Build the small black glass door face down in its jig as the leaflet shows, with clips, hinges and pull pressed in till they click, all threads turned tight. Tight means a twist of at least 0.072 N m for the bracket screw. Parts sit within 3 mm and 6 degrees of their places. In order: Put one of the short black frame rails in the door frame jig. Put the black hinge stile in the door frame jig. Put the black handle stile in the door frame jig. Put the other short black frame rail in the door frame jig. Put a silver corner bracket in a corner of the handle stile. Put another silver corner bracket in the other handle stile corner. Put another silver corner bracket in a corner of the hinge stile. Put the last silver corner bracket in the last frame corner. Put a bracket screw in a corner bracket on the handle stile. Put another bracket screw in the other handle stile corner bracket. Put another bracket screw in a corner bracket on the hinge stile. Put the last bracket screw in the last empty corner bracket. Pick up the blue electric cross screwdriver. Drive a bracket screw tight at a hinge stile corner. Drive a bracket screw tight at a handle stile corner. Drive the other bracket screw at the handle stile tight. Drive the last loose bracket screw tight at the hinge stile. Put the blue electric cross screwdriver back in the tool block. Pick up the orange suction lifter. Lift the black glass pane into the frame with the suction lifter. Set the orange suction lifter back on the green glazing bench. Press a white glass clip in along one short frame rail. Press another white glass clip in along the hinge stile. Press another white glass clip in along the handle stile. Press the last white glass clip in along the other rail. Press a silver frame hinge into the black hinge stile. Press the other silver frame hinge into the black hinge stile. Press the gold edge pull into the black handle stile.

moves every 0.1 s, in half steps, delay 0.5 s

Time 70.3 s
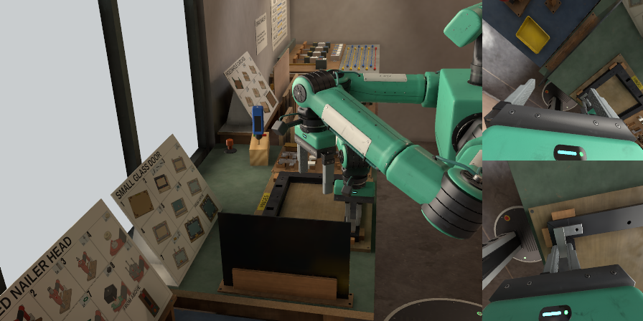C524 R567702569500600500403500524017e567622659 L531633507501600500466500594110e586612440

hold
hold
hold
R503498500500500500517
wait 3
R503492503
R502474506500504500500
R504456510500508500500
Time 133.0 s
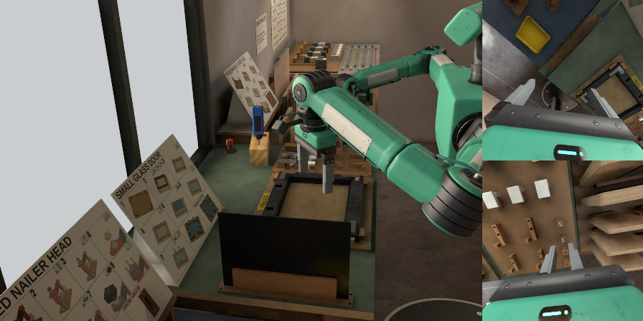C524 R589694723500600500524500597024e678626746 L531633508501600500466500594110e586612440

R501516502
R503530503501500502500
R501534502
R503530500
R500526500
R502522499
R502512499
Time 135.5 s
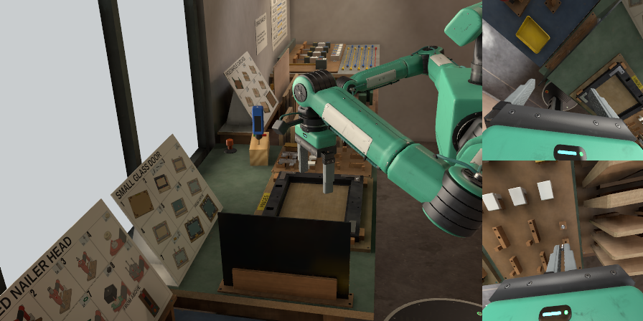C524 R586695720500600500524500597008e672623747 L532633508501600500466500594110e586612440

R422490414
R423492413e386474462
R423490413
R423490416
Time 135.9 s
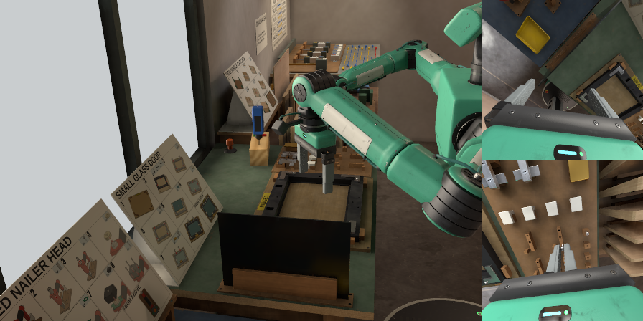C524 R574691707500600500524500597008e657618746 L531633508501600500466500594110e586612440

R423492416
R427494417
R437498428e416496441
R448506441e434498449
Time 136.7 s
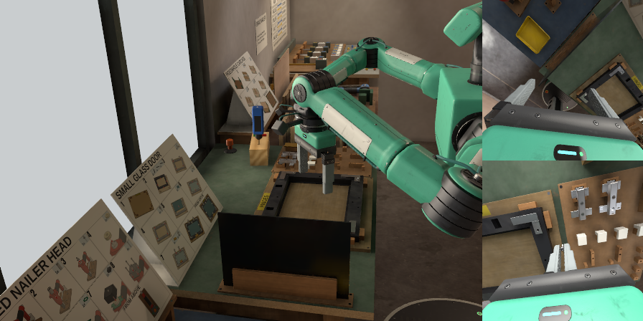C524 R539688670500600501524499597008e607610725 L531633507501600500466500594110e586612440

R501518502
R503506500
hold
hold
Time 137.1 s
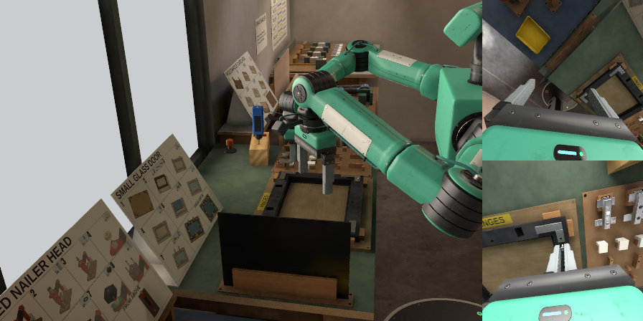C524 R531692662500600500524500597008e600612720 L531633507501600500466500594110e586612440

hold
hold
R503498503
R504498505
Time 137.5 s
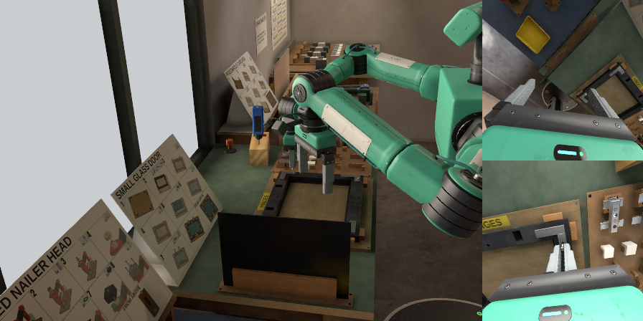C524 R531696661500600500524500597008e599614719 L531633507501600500466500594110e586612440

hold
hold
hold
hold
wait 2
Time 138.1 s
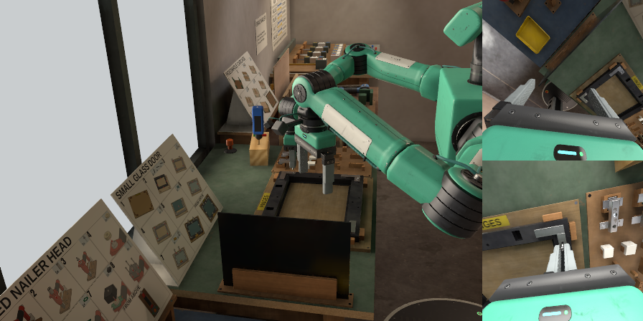C524 R531696662500600500524500597008e600614720 L531633507501600500466500594110e586612440

R501500502
R500506500
R500510500
R502510499
R503508500
R503508500
R501506502
R501506502
R503508500
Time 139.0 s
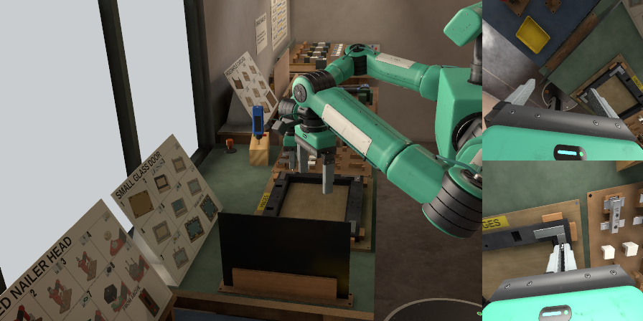C524 R531697662500600500524500597008e599615719 L531633507501600500466500594110e586612440

R503510500
R503510500
R501508502
hold
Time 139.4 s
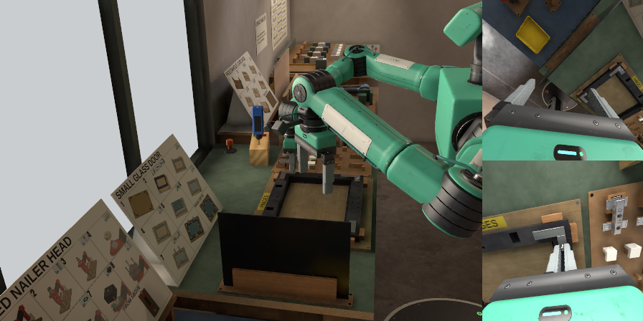C524 R531699662500600500524500597008e599616719 L531633507501600500466500594110e586612440

R501498502
hold
hold
hold
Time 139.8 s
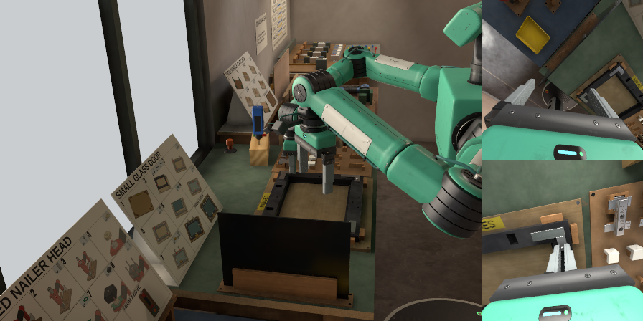C524 R531701662500600500524500597008e598617719 L531633507501600500466500594110e586612440

hold
hold
R501498502500500500516
hold
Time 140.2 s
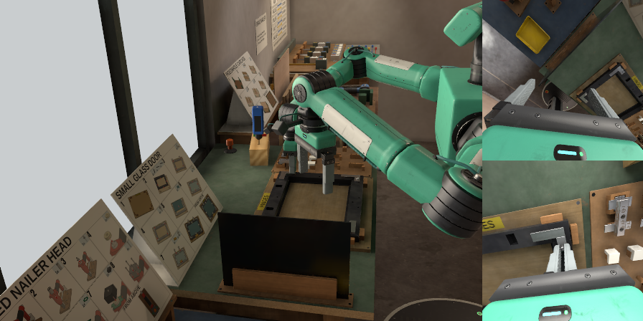C524 R531701662500600500524500597008e598617719 L531633507501600500466500594110e586612440

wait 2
R504490502
R505472503
R511456509
R520454523
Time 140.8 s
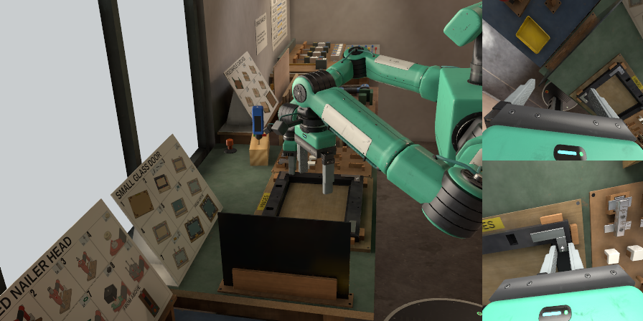C524 R531701662500600500524500597024e598617719 L531633507501600500466500594110e586612440

R531458542
R547468562
R560476580
R569482594e591498558
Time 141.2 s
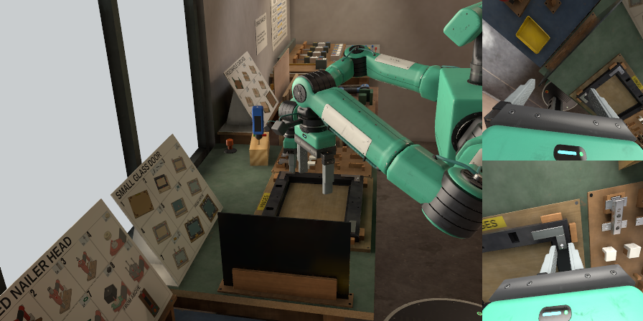C524 R531698662500600500524500597024e599615720 L531633507501600500466500594110e586612440

R574486600e600500556
R579490601e607506552
R579490601e609512545
R576490601e607516537
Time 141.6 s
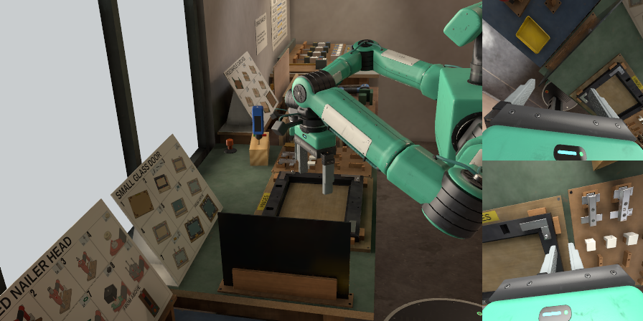C524 R541689674500600500524500597024e613612730 L531633507501600500466500594110e586612440

R576490601
R576490598
R571492592
R562500579
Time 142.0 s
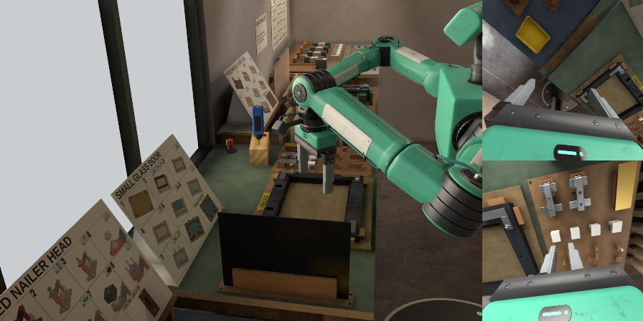C524 R557687695500600500524501597024e636613741 L531633507501600500466500594110e586612440

R547512563
R530524540
R518532524
R508534509
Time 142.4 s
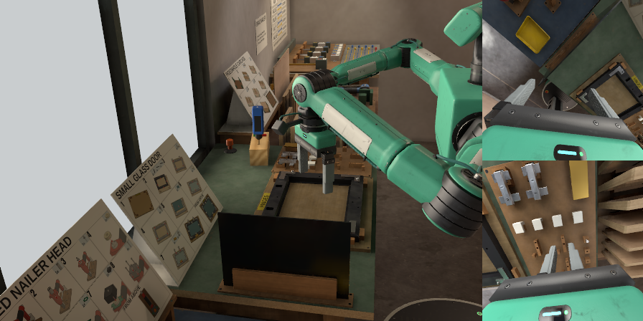C524 R572685716500600499524501597024e659618746 L532633508501600500466500594110e586612440

R504530502501500502500
R502516499
hold
hold
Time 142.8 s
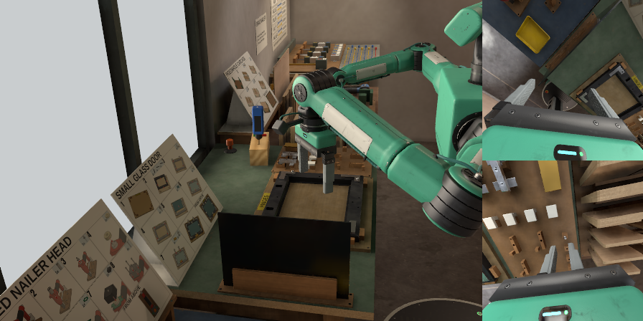C524 R579690725500600499524501597024e669622747 L531633508501600500466500594110e586612440

hold
hold
hold
R500498497
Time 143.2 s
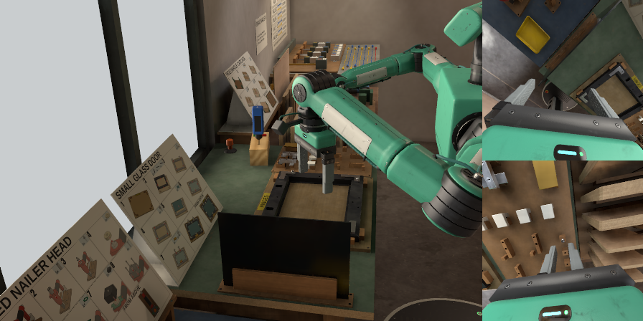C524 R580694726500600500524500597024e669623747 L531633508501600500466500594110e586612440

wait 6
R503516500
R504532502
R504536502502500499500e486498499
R501530502e487496501
R499524498e490500501
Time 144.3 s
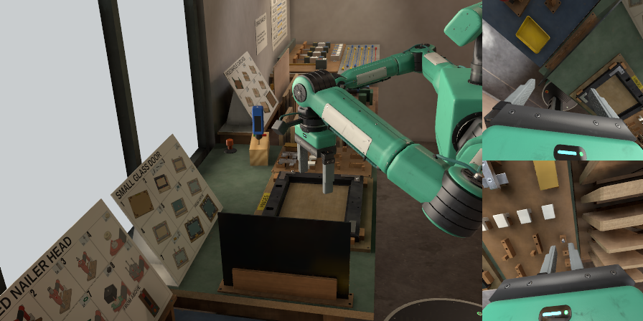C524 R579694725500600500524500597024e669623747 L531633508501600500466500594110e586612440

R502522499e489500499
R502512499
hold
hold
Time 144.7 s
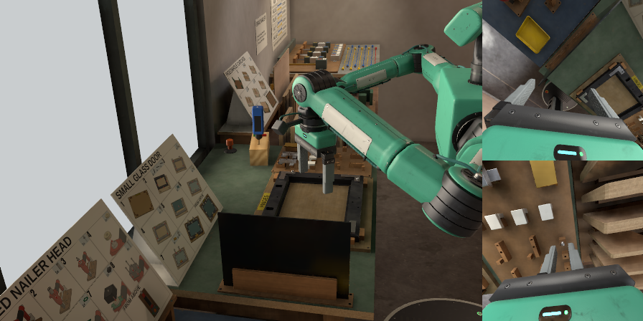C524 R580700726500600501524499597024e667623747 L531633508501600500466500594110e586612440

R503498500500500500476
hold
hold
R502498499
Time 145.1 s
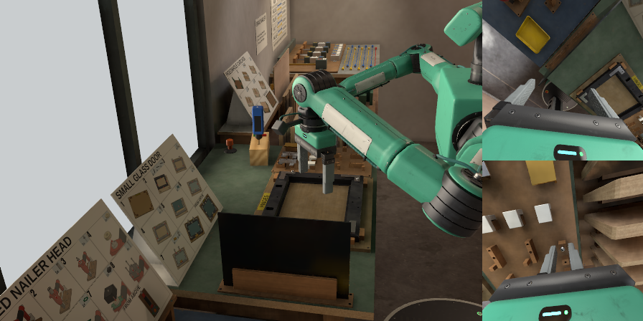C524 R580704726500600501524499597024e666623747 L531633508501600500466500594110e586612440

hold
hold
R500476497
R500456494
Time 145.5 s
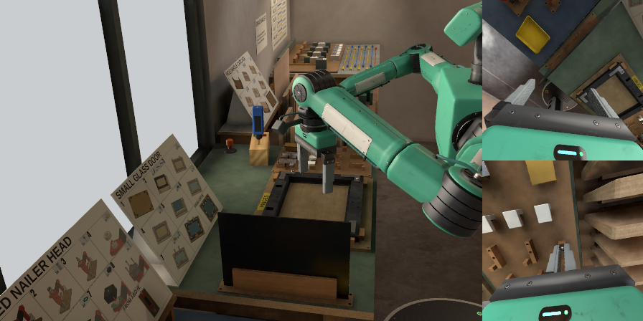C524 R580704726501600501524499597008e666623747 L531633508501600500466500594110e586612440

R495448483
R487456467
R472464444
R460472424
R451482405e414470490
R446490393498500501500
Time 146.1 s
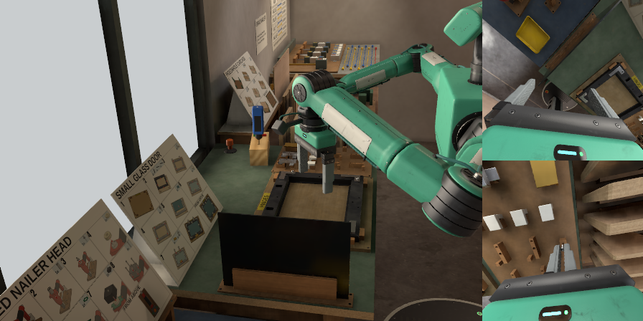C524 R579697724500600501524499597008e667623747 L532633508501600500466500594110e586612440

R445492389
R445492386
R445494389e388478460
R445494389e390478453
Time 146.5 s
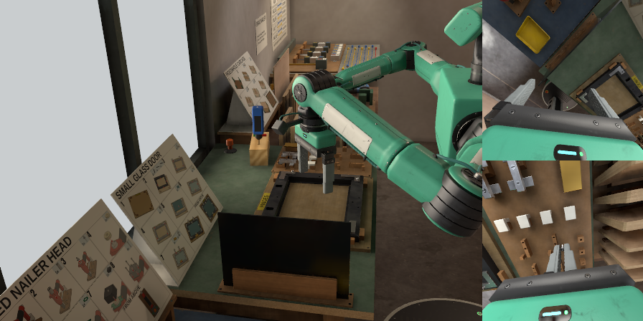C524 R571692709501600501524499597008e654618746 L531633508501600500466500594110e586612440

R445494389e390482445
R445494389e391490436
R443492387e398490433
R443492387e403492426
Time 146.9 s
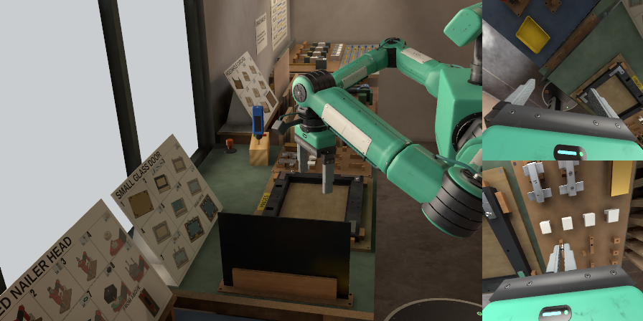C524 R558690686500600500524499597008e631613739 L531633508501600500466500594110e586612440

R443494390e407496419
R443494390e415502418
R445492389e419502411
R446492390e425502406
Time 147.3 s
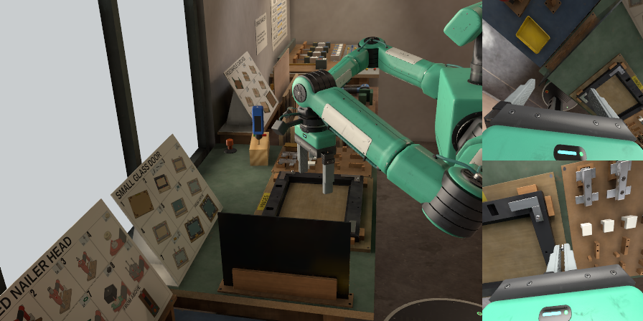C524 R546689663500600500524499597008e609610727 L531633507501600500466500594110e586612440

R445494392498500501500e431504401
R443494390e437510398
R443494390
R446494390
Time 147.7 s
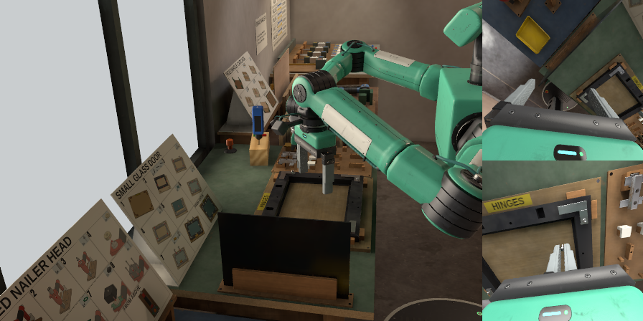C524 R535688642501600500524499597008e594609714 L531633507501600500466500594110e586612440

R446494390
R446494393
R449500403498498501500
R457506418
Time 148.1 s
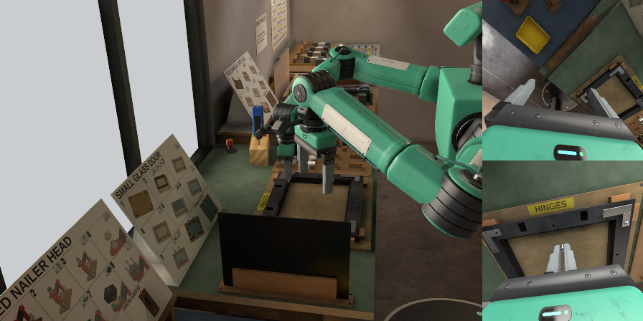C524 R521687616501600500524500597008e576611687 L531633507501600500466500594110e586612440

R468516443
R481524463
R490530485
R497532497
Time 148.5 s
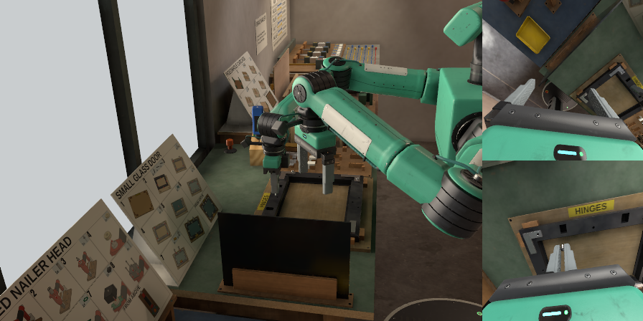C524 R509687593501600500523500597008e569615663 L531633507501600500466500594110e586612440

R501522502
hold
hold
hold
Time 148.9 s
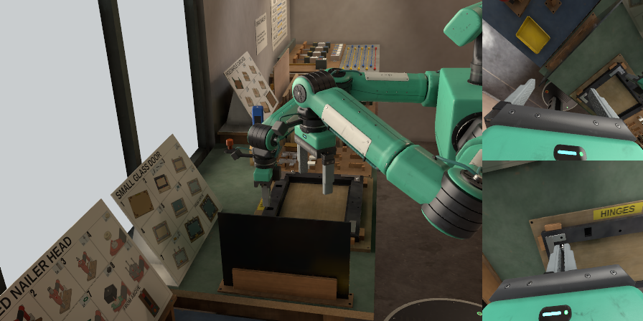C524 R504692583500600500523500597008e567620651 L531633507501600500466500594110e586612440

hold
hold
R502496506
hold
hold
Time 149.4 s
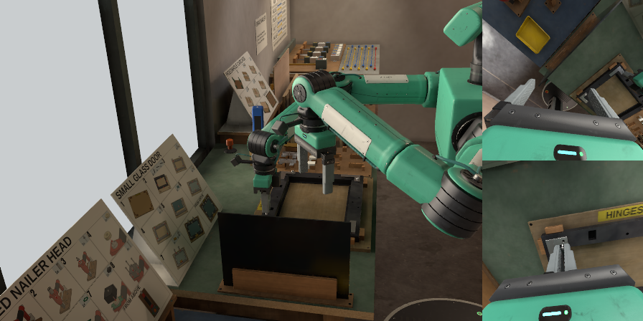C524 R504695583500600500523500597008e567621650 L531633507501600500466500594110e586612440

hold
hold
hold
hold
R503502503
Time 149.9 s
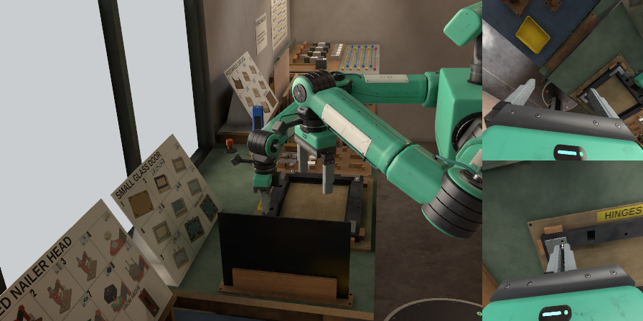C524 R504695584500600500523500597008e567621651 L531633507501600500466500594110e586612440

R501506502
R500508503
R500508503
R501510502
R500510500
R501508502
R503506503
R504506502
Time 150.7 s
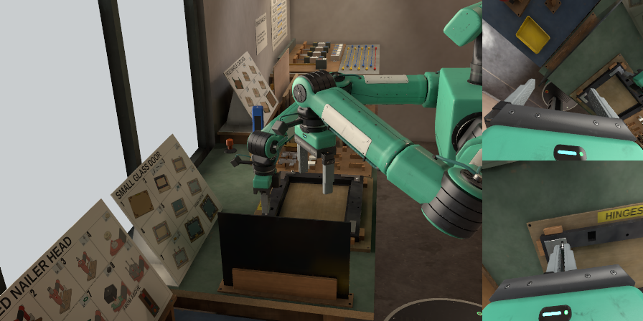C524 R503696584500600500523500597008e567622651 L531633507501600500466500594110e586612440

R504506502
R504508502
R504510502
R504508502
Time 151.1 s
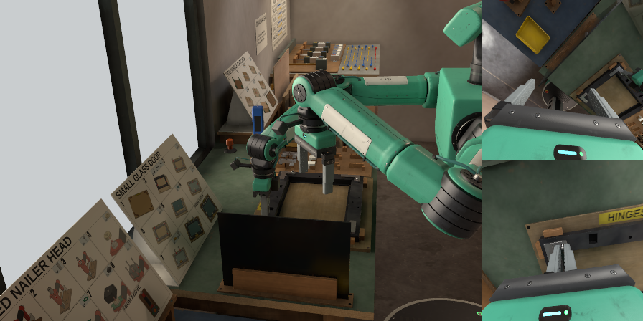C524 R503699584500600500523500597008e567624650 L531633507501600500466500594110e586612440

R503498500
hold
hold
hold
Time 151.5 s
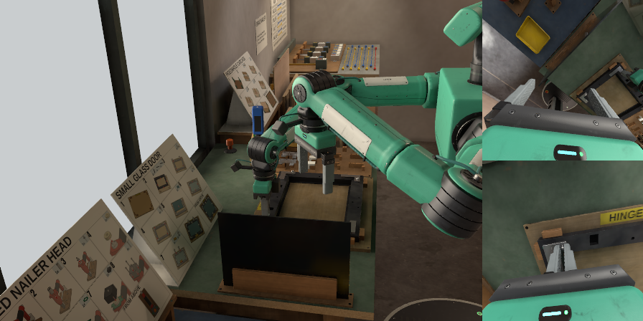C524 R503701584500600500523500597008e567625650 L531633507501600500466500594110e586612440

hold
hold
R504498502500500500516
hold
hold
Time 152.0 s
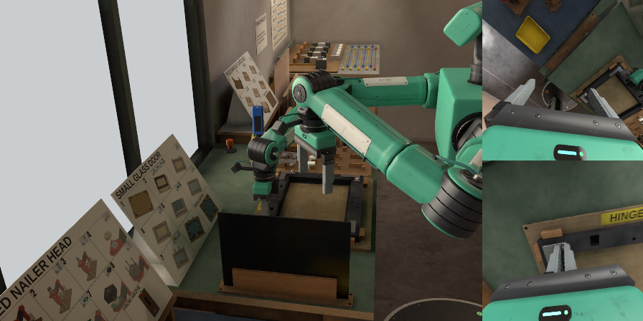C524 R503701584500600500523500597008e567625650 L531633507501600500466500594110e586612440

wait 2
R503482503500498500500
R501460504500494500508
R502440509498486501500
R503432519498480501507
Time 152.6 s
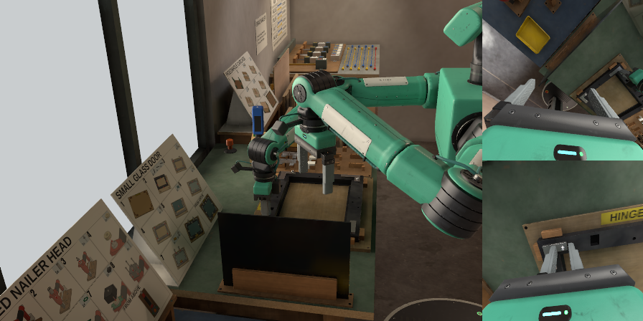C524 R504701584500600500523500597024e567625650 L531633507501600500466500594110e586612440

R504432531500478500500
R502432541500476500508
R502436554500474500500
R502440565500472500509
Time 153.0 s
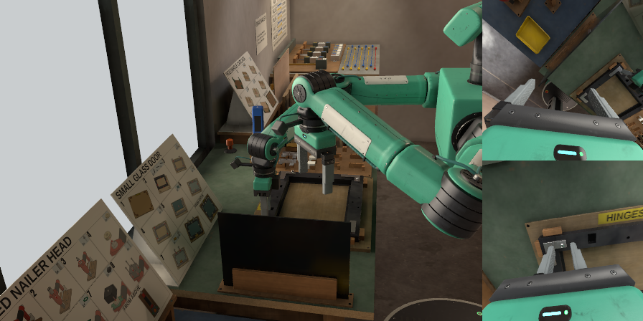C524 R504694585500600500518500598032e567621652 L531633507501600500466500594110e586612440

R502444578500468500500
R502448587500466500500
R501452598502466499500
R500454606502464499500
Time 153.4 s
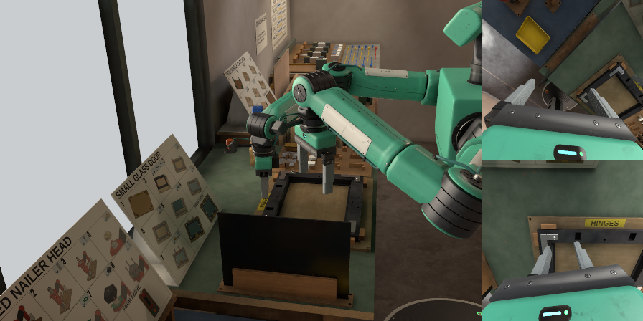C524 R504682591499600500503500600047e568615657 L531633507501600500466500594110e586612440

R503458612500462500500
R501462616500460500503
R502464618500460500500
R501464616500460500500
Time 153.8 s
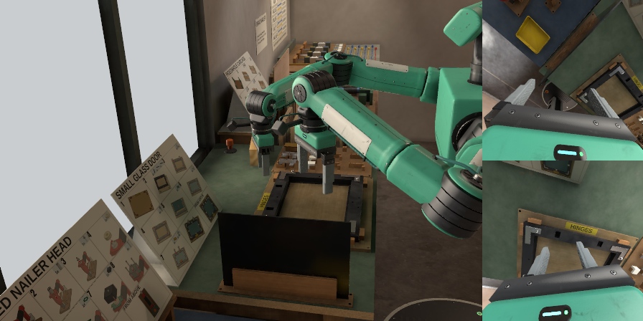C524 R503670610500600500477500597056e572608674 L531633507501600500466500594110e586612440

R501464616500462500500
R501466616502462499500
R502464618502460499500
R503464615500460500500e529490539
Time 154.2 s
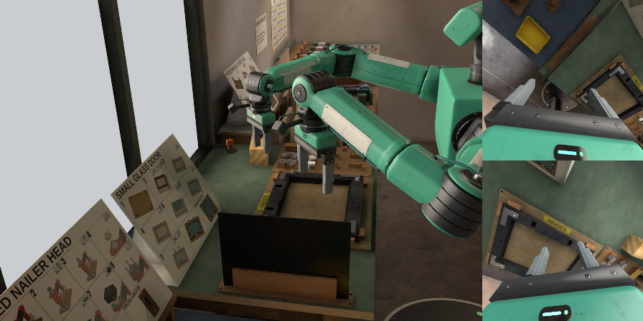C524 R503662634500600500450500587059e579606690 L531633507501600500466500594110e586612440

R501464616500460500500
R501466616500462500500
R501466616500462500500
R501464616500460500500
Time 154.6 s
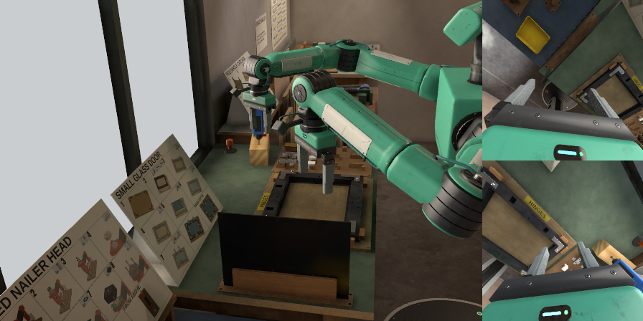C524 R503655659500600500428500569059e586605702 L531633507501600500466500594110e586612440

R501466613501462502500
R503468609501462502500
R502478597500468500500
R502490578500474500500
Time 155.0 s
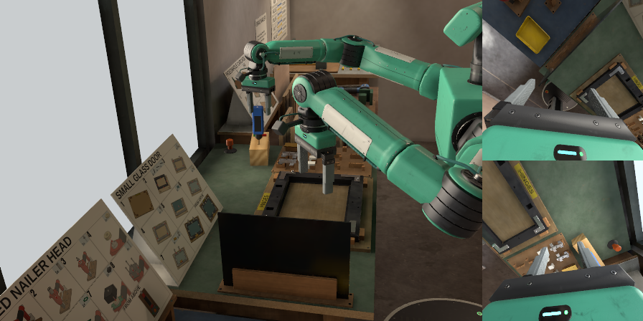C524 R503649680500600499413501549059e591603708 L531633507501600500466500594110e586612440

R501508555503480500500
R502520536503484500500
R502528517500490500500
R502532509
